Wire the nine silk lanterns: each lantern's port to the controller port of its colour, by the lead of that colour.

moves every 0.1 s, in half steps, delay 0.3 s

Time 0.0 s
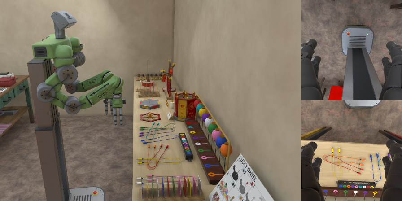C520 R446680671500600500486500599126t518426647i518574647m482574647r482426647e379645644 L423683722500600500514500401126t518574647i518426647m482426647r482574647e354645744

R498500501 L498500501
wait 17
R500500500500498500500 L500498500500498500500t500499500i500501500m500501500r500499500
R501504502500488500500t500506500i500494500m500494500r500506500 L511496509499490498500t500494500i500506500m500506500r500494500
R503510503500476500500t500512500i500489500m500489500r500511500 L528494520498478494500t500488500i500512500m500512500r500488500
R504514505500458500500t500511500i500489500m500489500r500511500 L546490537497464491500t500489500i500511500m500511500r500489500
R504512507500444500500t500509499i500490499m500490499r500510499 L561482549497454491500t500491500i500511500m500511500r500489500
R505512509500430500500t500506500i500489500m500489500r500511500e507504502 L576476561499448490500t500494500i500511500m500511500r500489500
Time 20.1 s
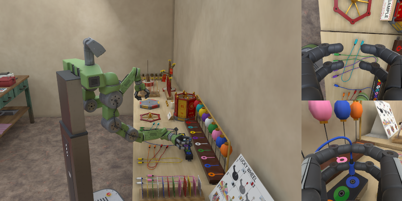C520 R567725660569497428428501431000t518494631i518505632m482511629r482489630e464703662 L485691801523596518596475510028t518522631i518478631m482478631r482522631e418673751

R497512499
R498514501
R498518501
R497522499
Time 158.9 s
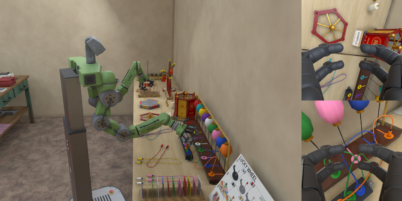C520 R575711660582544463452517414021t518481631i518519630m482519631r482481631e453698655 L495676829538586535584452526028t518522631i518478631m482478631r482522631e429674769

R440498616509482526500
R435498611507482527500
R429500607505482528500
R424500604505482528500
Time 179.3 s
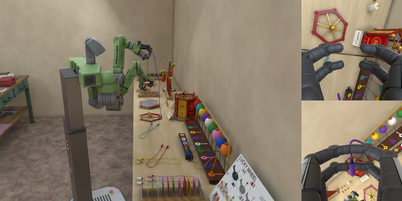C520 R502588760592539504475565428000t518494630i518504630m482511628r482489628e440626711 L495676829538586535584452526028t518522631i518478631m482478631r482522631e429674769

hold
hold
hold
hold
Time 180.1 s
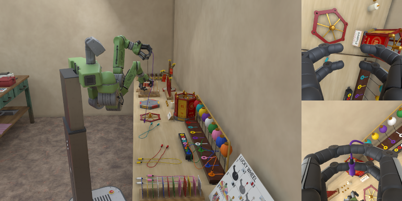C520 R502588760592539504475565428000t518494630i518504630m482511628r482489628e440626711 L495676829538586535584452526028t518522631i518478631m482478631r482522631e429674769

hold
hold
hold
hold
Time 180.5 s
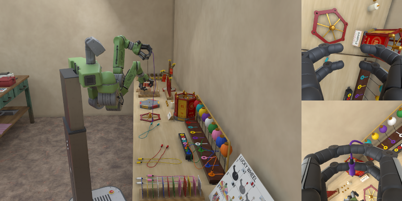C520 R502588760592539504475565428000t518494630i518504630m482511628r482489628e440626711 L495676829538586535584452526028t518522631i518478631m482478631r482522631e429674769

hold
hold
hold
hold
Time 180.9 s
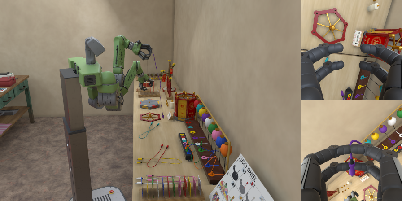C520 R502588760592539504475565428000t518494630i518504630m482511628r482489628e440626711 L495676829538586535584452526028t518522631i518478631m482478631r482522631e429674769

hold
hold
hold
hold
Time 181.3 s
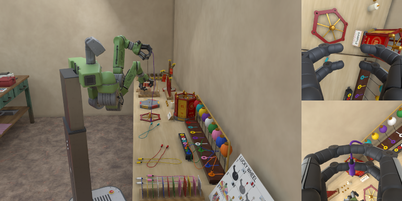C520 R502588760592539504475565428000t518494630i518504630m482511628r482489628e440626711 L495676829538586535584452526028t518522631i518478631m482478631r482522631e429674769

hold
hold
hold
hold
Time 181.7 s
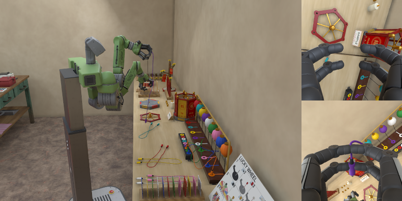C520 R502588760592539504475565428000t518494630i518504630m482511628r482489628e440626711 L495676829538586535584452526028t518522631i518478631m482478631r482522631e429674769

R500498475499502498500
R503502453497504497500
R507530440492508494500
R509564440486512490500
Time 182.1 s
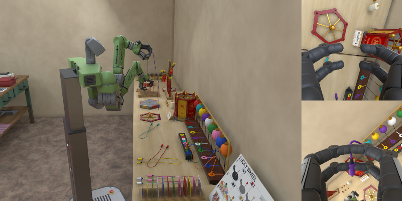C520 R502588759592539504475565428000t518494630i518504630m482511628r482489628e440626711 L495676829538586535584452526028t518522631i518478631m482478631r482522631e429674769

R513596445480510486500
R519616449477504482500
R525624449475504481500
R532622447475508483500
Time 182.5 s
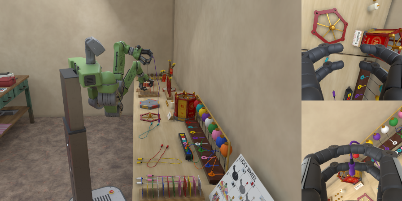C520 R504595749594535497475562426000t518494630i518504630m482511628r482489628e441636706 L495676829538586535584452526028t518522631i518478631m482478631r482522631e429674769

R540620444475510483500
R548616441474512486500
R554610437475512488500
R558604434475514489500
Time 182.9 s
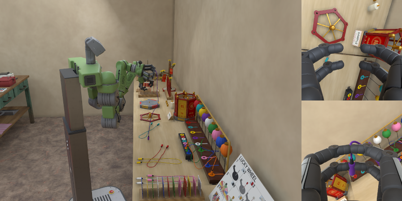C520 R511623737598519489481550416000t518494630i518504630m482511628r482489628e441663693 L495676829538586534584452526028t518522631i518478631m482478631r482522631e429674769

R563600430476516491500
R565594431477516495500
R569594430478516497500
R569592430478516499500
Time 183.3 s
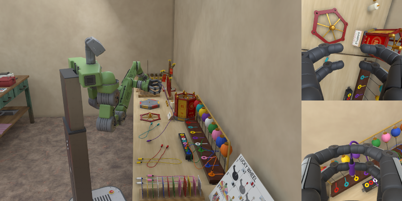C520 R523645724597506478477536409000t518494630i518504630m482511628r482489628e443681677 L495676829538586534584452526028t518522631i518478631m482478631r482522631e429674769

R571592429481518500500
R572592433484522501500
R571592436485522505500
R570594438486520507500
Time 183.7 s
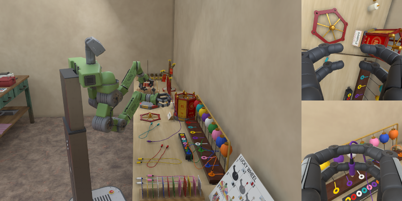C520 R538665709594499466467522408000t518494630i518504630m482511628r482489628e444690667 L495676829538586535584452526028t518522631i518478631m482478631r482522631e429674769

R567600443486516507500
R563604449487512506500
R557610455492508507500
R548612462496504506500
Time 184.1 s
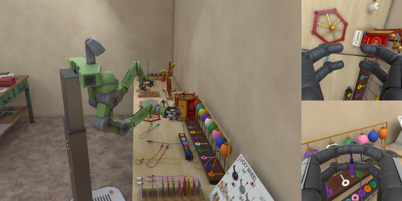C520 R554685695588497452453510412000t518494630i518504630m482511628r482489628e449695666 L495676829538586535584452526028t518522631i518478631m482478631r482522631e429674769

R533604474
R520588485
R510566492
R503546497
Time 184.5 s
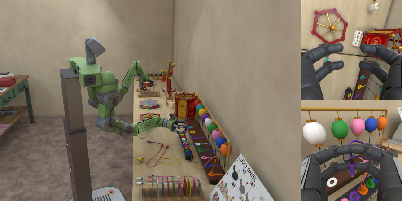C520 R565709686585497447447502415000t518494630i518504630m482511628r482489628e455699667 L495676829538586535584452526028t518522631i518478631m482478631r482522631e429674769

R500522500
R499506498
R499498498500500500500
hold
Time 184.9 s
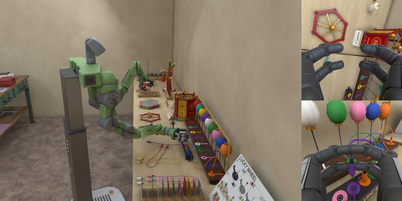C520 R568722685585498448448502415000t518494630i518504630m482511628r482489628e458701669 L495676829538586535584452526028t518522631i518478631m482478631r482522631e429674769

hold
R501510504501500502500
R502522506
R499528504
R498528501
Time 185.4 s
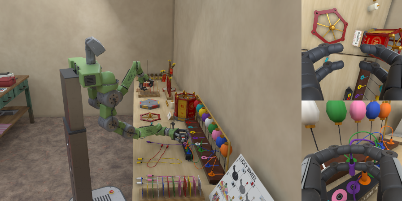C520 R568722685585498448448502415000t518494630i518504630m482511628r482489628e458701669 L495676829538586535584452526028t518522631i518478631m482478631r482522631e429674769

R497522499
R499512496
R496506495
R490502491
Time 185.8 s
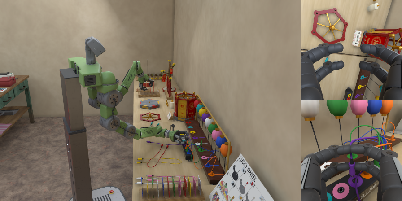C520 R568728686585498448448502415000t518494630i518504630m482511628r482489628e460702671 L495676829538586535584452526028t518522631i518478631m482478631r482522631e429674769

R488502489501500502500
R490502489
R492500488
R489500487
